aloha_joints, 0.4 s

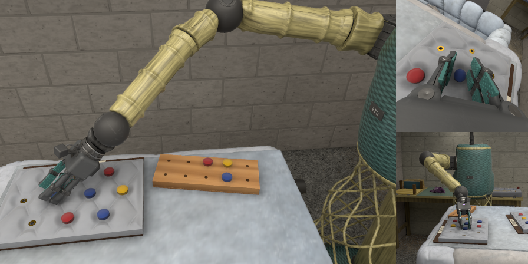R joints 101 10 55 66 -118 -30 -110, 1075 74 62, 74 22 -64, 28 -96 0, 34. Torso joints 772. Camera 750 689 681, -7 -80 -60, -100 9 0
[1.755, 0.176, 0.968, 1.161, -2.062, -0.527, -1.923, 0.31, 0.772]

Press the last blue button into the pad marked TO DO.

[1.794, 0.186, 0.962, 1.194, -2.037, -0.538, -1.923, 0.36, 0.772]
